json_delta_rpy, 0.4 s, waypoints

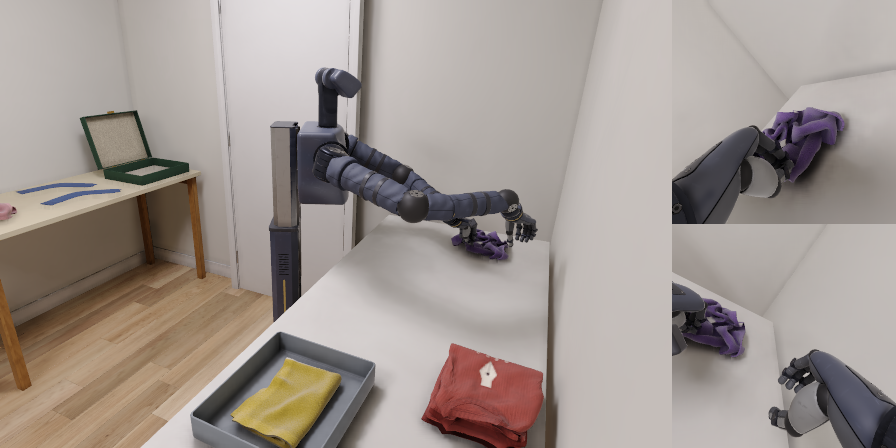R 707 -245 163, 13 12 -98, 74 65 18, 34, tips 15 23 124, 21 71 125, 4 72 125, -12 72 122, -28 74 110. L 623 -22 52, 20 16 -97, -74 -62 -26, 0, tips 16 -50 120, 21 -55 125, 4 -53 124, -13 -50 122, -28 -52 109. Base. Camera 109 -1624 742, -1 93 -36, 100 2 2

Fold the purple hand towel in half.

{"right": {"position": {"x": -0.2, "y": 0.6, "z": 0.3}, "thumb": {"thumb_x": -0.1, "thumb_y": 0.1, "thumb_z": 0.0}, "index": {"index_x": 0.0, "index_y": -0.1, "index_z": 0.0}, "middle": {"middle_x": 0.0, "middle_y": -0.1, "middle_z": 0.0}, "ring": {"ring_x": 0.0, "ring_y": -0.1, "ring_z": 0.0}}, "left": {"position": {"x": -49.6, "y": 7.3, "z": 4.0}, "rotation": {"roll": 0.0, "pitch": 0.5, "yaw": -1.9}, "thumb": {"thumb_x": 2.4, "thumb_y": -17.3, "thumb_z": -9.6}, "index": {"index_x": -1.6, "index_y": 16.1, "index_z": -6.9}, "middle": {"middle_x": 0.5, "middle_y": 5.3, "middle_z": -2.6}, "ring": {"ring_x": 0.0, "ring_y": -0.1, "ring_z": 0.0}, "little": {"little_x": 0.0, "little_y": -0.5, "little_z": 0.0}}}
